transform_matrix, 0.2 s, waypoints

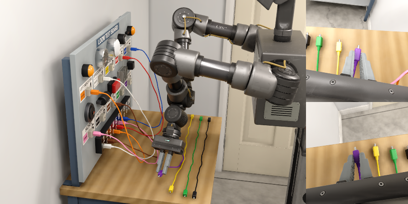R 437 -291 63, 6 -59 -80, -100 -6 -2, 13. L 450 277 56, 16 65 -75, 97 -24 0, 13. Base. Camera 255 1610 890, 16 -91 -39, -99 -17 0
right matrix: 0.038 -0.998 0.057 0.437 -0.803 -0.065 -0.593 -0.291 0.595 -0.023 -0.803 0.063; gripper: 0.013
left matrix: 0.177 0.972 0.156 0.450 0.726 -0.236 0.645 0.277 0.664 -0.001 -0.748 0.056; gripper: 0.013
base: 0.000 0.000 0.000

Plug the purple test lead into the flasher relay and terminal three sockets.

right matrix: 0.212 -0.954 0.215 0.445 -0.861 -0.286 -0.421 -0.295 0.463 -0.096 -0.881 0.101; gripper: 0.000
left matrix: 0.357 0.878 0.318 0.445 0.651 -0.478 0.590 0.217 0.670 -0.004 -0.742 0.082; gripper: 0.000
